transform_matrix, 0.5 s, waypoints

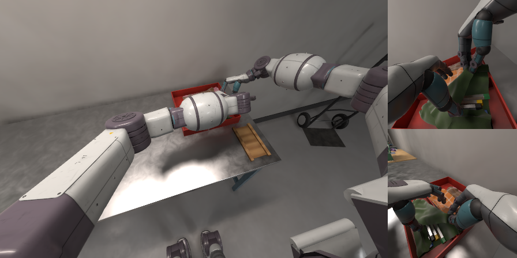R 740 -367 95, -32 40 -86, 78 63 0, 0, tips 22 54 151, 32 70 154, 6 67 153. L 695 -293 74, 24 1 -97, -91 -33 -23, 100, tips 21 2 154, 30 -118 155, 6 -118 155. Base. Head -14 54. Camera 164 -18 672, 56 -14 -81, -25 -97 0
right matrix: -0.540 0.779 -0.317 0.740 0.670 0.627 0.399 -0.367 0.509 0.003 -0.861 0.095; gripper: 0.000; thumb: 0.022 0.054 0.151; index: 0.032 0.070 0.154; middle: 0.006 0.067 0.153
left matrix: 0.326 -0.915 0.239 0.695 -0.943 -0.334 0.009 -0.293 0.071 -0.229 -0.971 0.074; gripper: 0.100; thumb: 0.021 0.002 0.154; index: 0.030 -0.118 0.155; middle: 0.006 -0.118 0.155
base: 0.000 0.000 0.000
head: -0.250 0.951

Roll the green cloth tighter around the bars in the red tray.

right matrix: -0.544 0.779 -0.310 0.739 0.671 0.627 0.396 -0.367 0.503 0.007 -0.864 0.096; thumb: 0.025 0.076 0.139; index: 0.029 0.049 0.145; middle: 0.007 0.059 0.149
left matrix: 0.312 -0.921 0.234 0.702 -0.948 -0.319 0.008 -0.291 0.067 -0.224 -0.972 0.068; middle: 0.006 -0.119 0.155
head: -0.248 0.951
